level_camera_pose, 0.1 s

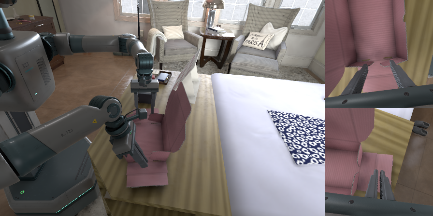R -44 538 408, 39 92 2, 7 0 -100, 7. L -66 559 739, -1 100 -8, -99 -2 -12, 66. Base. Camera 641, 2 59 81, 100 -4 0
R489635352539592502507500400007 L483640435499600492401498488066 B500500500

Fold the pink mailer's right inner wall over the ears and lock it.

R491640338542591502505500400001 L483642435499600493401498488066
